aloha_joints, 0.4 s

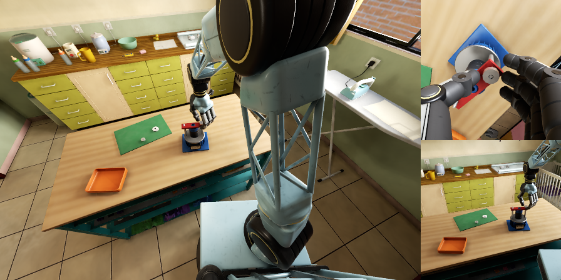R joints -36 20 -17 111 8 50 148, 602 225 194, 0 0 -100, -67 -74 0, 33, tips 0 -29 176, 30 27 178, 0 27 178, -30 27 178. Torso joints 520. Camera 14 201 784, 61 -2 -79, -4 -100 0
[-0.632, 0.352, -0.289, 1.934, 0.133, 0.871, 2.583, 0.22, 0.000, -0.029, 0.176, 0.030, 0.027, 0.178, 0.000, 0.027, 0.178, -0.030, 0.027, 0.178, 0.520]

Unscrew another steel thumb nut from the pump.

[-0.703, 0.360, -0.376, 1.935, 0.174, 0.873, 2.970, 0.15, 0.000, -0.024, 0.176, 0.030, 0.021, 0.178, 0.000, 0.021, 0.178, -0.030, 0.021, 0.178, 0.520]
